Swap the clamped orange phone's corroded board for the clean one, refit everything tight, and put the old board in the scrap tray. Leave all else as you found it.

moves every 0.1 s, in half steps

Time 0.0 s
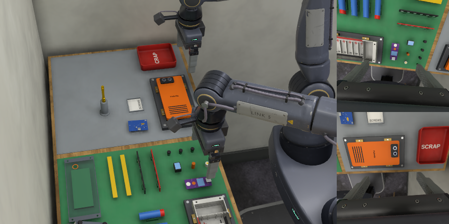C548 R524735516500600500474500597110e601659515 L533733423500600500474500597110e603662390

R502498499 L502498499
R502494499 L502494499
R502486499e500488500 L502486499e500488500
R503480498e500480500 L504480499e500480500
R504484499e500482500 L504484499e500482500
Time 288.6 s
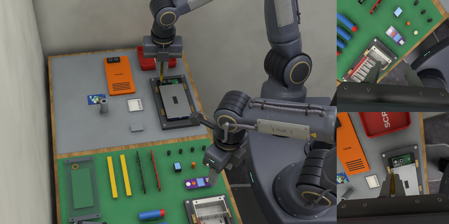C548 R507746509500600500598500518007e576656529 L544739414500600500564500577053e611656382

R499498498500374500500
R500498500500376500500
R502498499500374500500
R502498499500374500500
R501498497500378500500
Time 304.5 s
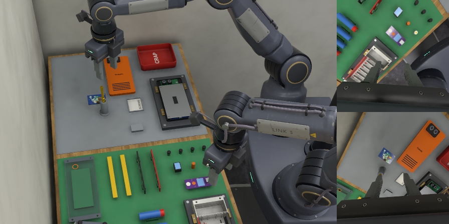C548 R467737502500600500564500577056e543673517 L544739414500600500564500577053e611655381

R521546597500572500540
R520554592500570500531
R519560586500564500500
R515564574500556500500
R513562556500542500500
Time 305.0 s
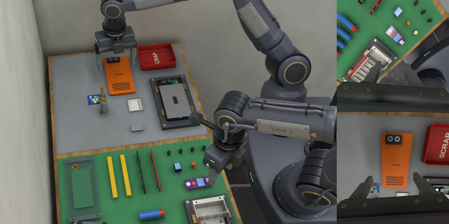C548 R472753524500600500596500529094e547671526 L544739414500600500564500577053e611655382

R510552534500526500500
R504530514501510502500
R502512503
R503500501502500499500
hold
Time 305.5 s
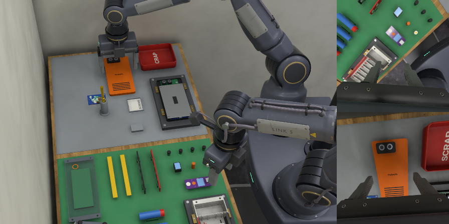C548 R473758527500600500598500521094e546672527 L544739414500600500564500577053e611655382

R500498500500500500500
R502504499
R502512499
R503520501
R501524502
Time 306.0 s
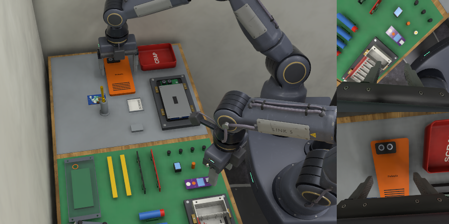C548 R473762527500600500598500521094e545673527 L544739414500600500564500577053e611655382

R503522501
R502518499
R502510499
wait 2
R502498499500500500460
R502498499500500500460
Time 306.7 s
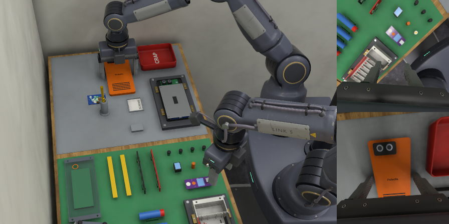C548 R473765527500600500598500521094e544674527 L544739414500600500564500577053e611655382

R502498499500500500460
hold
R503498501500500500460
R501498502500500500490
R501498502500500500490
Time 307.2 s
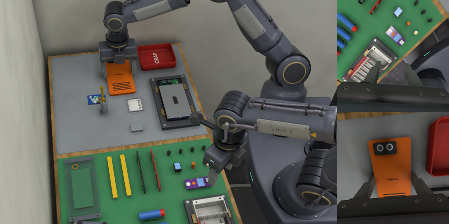C548 R473765527501600500598499521081e544674527 L544739414500600500564500577053e611655382

R502498499500500500490
hold
hold
hold
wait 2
R503482501
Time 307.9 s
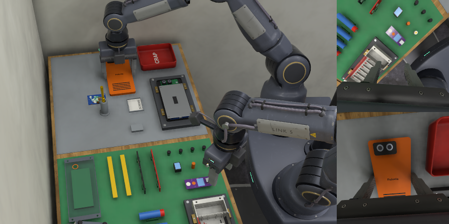C548 R473765526501600500598499521081e544674527 L544739414500600500564500577053e611655382

R509466496
R533452481
R561452465
R582458453
R593466445e575452505
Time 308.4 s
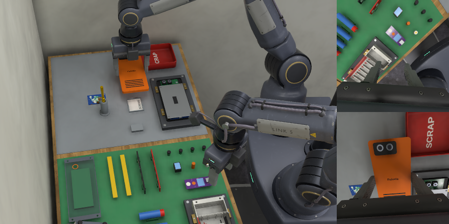C548 R485754519500600500598500521081e555665526 L544739414500600500564500577053e611655382

R599476439
R602482437500500500500
R601492438
R598500442
R583514452
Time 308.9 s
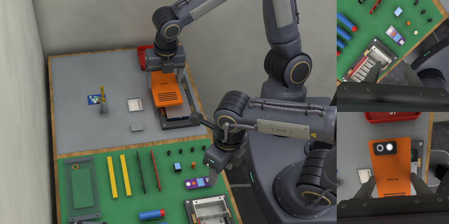C548 R509752504500600500598500521081e574656528 L544739414500600500564500577053e611655382

R562524464
R536530478
R514528493
R503518501
hold
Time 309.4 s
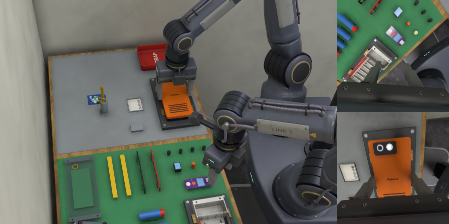C548 R517759499500600500598500521081e575656527 L544739414500600500564500577053e611655382

hold
hold
R503502501
R503504501
R503504501
R500504500
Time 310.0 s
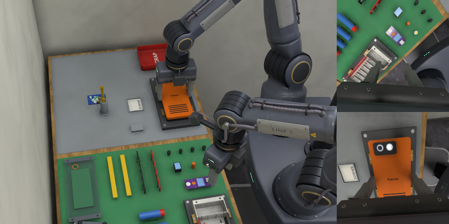C548 R517759499500600500598500521081e575656527 L544739414500600500564500577053e611655382

R500506500
R500508500
R503512501
R503516501
R503522501
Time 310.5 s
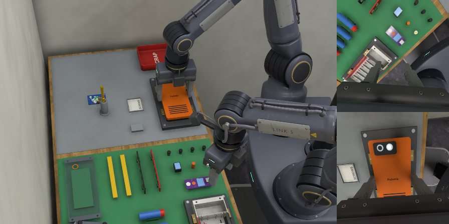C548 R517760499500600500598500521081e574656527 L544739414500600500564500577053e611655382

R503528501
hold
R501524502
R501514502
R501502502
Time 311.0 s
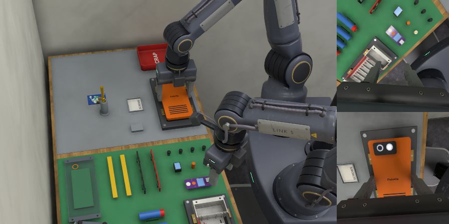C548 R517760499500600500598500521081e574656527 L544739414500600500564500577053e611655382

R501498502
R503494501
hold
hold
R500492500500500500513
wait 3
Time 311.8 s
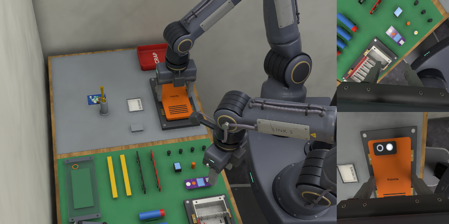C548 R517760499500600500598500521081e574656527 L544739414500600500564500577053e611655381

hold
hold
R503498501
R503484501
R498468501
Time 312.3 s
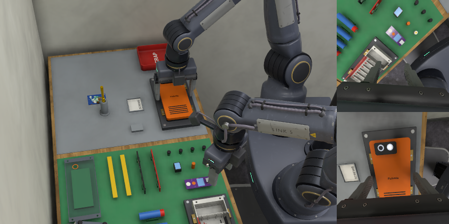C548 R517758499500600500598500521094e575655527 L544739414500600500564500577053e611655382

R476464499
R448470498500500500460
R418488496500500500460
R396498495500500500460
R386508494
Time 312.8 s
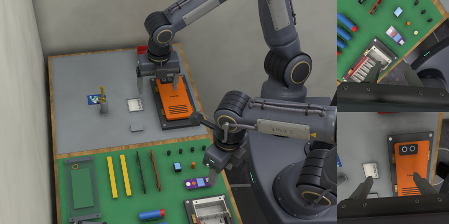C548 R501752499500600500598500521094e566658523 L544739414500600500564500577053e611655382

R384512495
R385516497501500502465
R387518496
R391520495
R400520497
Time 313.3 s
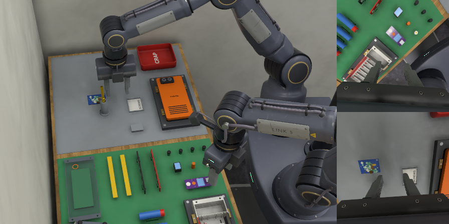C548 R471757498501600501598499521046e543673515 L544739414500600500564500577053e611655381

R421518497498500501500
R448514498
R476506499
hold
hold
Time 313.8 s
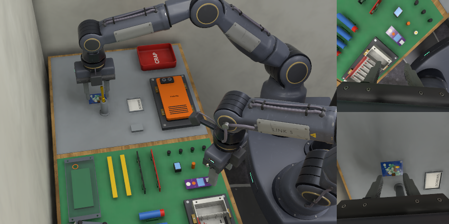C548 R459760497501600500598499521046e534684512 L544739414500600500564500577053e611655381

hold
hold
R506498513500502500500
R511498524500504500500
R514498532500506500500
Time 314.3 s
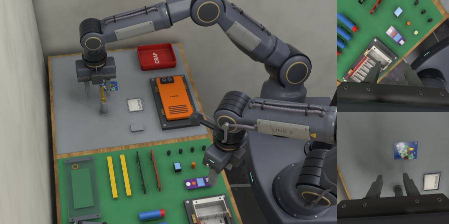C548 R460760499501600500598499520046e534683513 L544739414500600500564500577053e611655381

R513498527500506500500
R509500518
hold
hold
hold
R507498507
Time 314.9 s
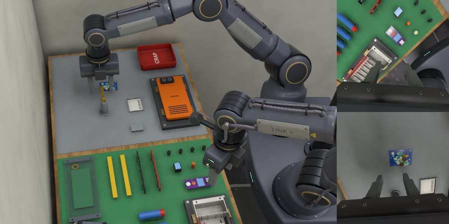C548 R461760503501600500598499517046e536681515 L544739414500600500564500577053e611655381

R512498518501502502500
R518498531
R521498539500504500500
R519498536
R514498524
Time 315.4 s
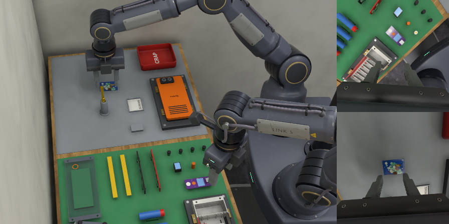C548 R465760510500600500599500515046e539678519 L544739414500600500564500577053e611655381

R509498513
hold
hold
hold
R502506499500502500473
R501514502
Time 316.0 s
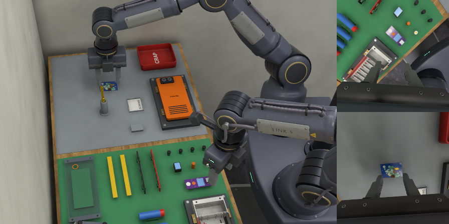C548 R466760512500600500599500515046e540677520 L544739414500600500564500577053e611655381

R501520502
R503520501
R502518499e496506508
R503512501
R501506502
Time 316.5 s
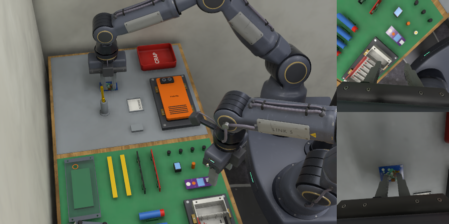C548 R466765512501600500599499514019e538678521 L544739414500600500564500577053e611655381

hold
R502498499498498501481
hold
R503498501500500500500
hold
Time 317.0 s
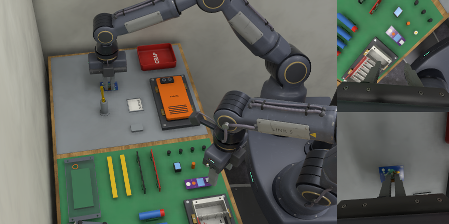C548 R466765512500600500599500515008e539678521 L544739414500600500564500577053e611655382

hold
hold
R503484501
R508468504
R527456523
R550454543
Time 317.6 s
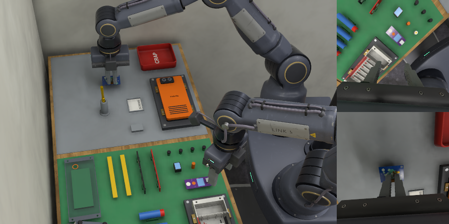C548 R469759515500600500599500515008e542675522 L544739414500600500564500577053e611655382

R570458562
R580468570
R584476576
R584484576
R587492577
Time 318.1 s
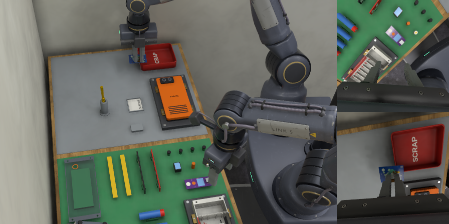C548 R490753533500600500599500515008e560663533 L544739414500600500564500577053e611655382

R581500571
R570512562
R551526545
R528544524
R510552508
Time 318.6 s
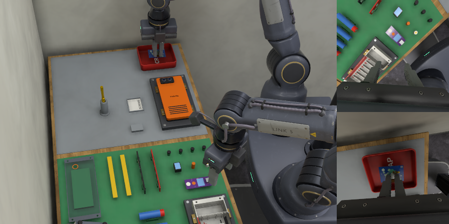C548 R503759545500600500599500515008e570660538 L544739414500600500564500577053e611655382

R503542501
R502526499501500502511
hold
R502502499
hold
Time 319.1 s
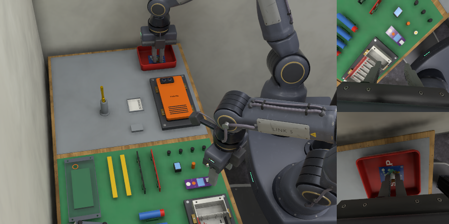C548 R503765545500600500599500515017e568661538 L544739414500600500564500577053e611655382

hold
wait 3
R502486499
R502470499
R504446499
R509430499
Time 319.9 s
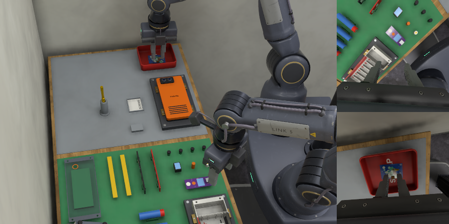C548 R504759545500600500599500515019e571660538 L544739414500600500564500577053e611655382

R524422493
R541422485500500500540
R553430482500500500540
R553442482499500498540
R543460486499500498540
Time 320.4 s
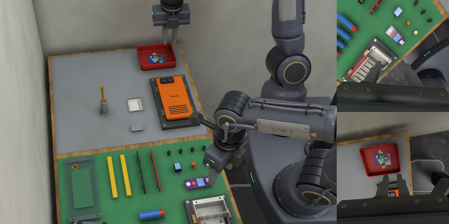C548 R514740542500600500599500515020e587655539 L544739414500600500564500577053e611655382

R529474490500500500540
R518486495
hold
hold
hold
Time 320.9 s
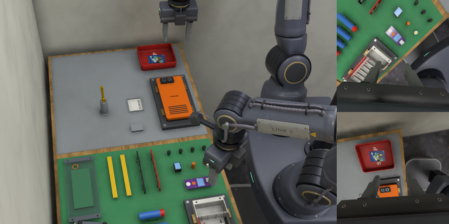C548 R517737541500600500599500515060e592655540 L544739414500600500564500577053e611655382

hold
hold
hold
hold
hold
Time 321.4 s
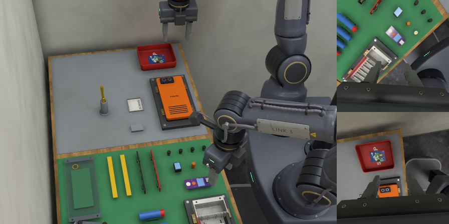C548 R517737541500600500599500515060e592655540 L544739414500600500564500577053e611655382

hold
hold
hold
hold
hold
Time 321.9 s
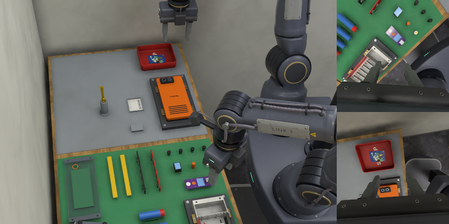C548 R517737541500600500599500515060e592655540 L544739414500600500564500577053e611655382

done
